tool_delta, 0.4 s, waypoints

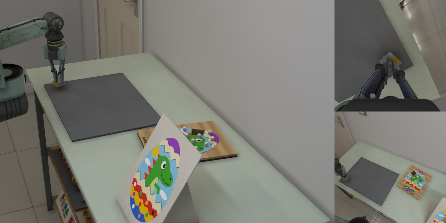R -444 889 1948, 0 100 0, -99 0 14, 9. Base. Camera 1766, 1 47 88, 100 -2 0

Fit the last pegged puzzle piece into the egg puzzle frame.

R526441475500500510491 B500500500
